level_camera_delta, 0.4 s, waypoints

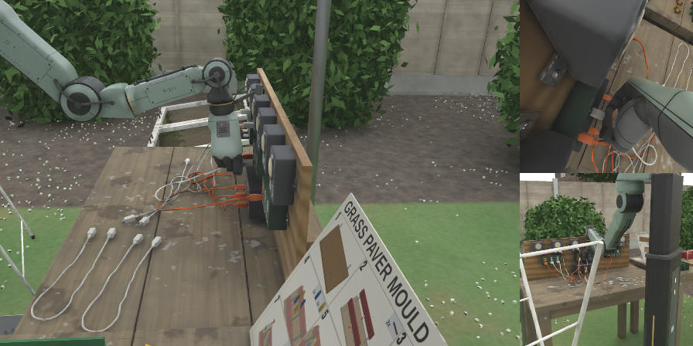R -41 487 1226, 17 83 54, -1 55 -84, 0, tips 21 47 128, 25 64 130, 8 54 76, -14 52 67. Base. Camera 613, 1 38 92, 100 -3 0

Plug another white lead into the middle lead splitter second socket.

R512497502500499499501t505522486i505478484m500500500r500500500 B500500500
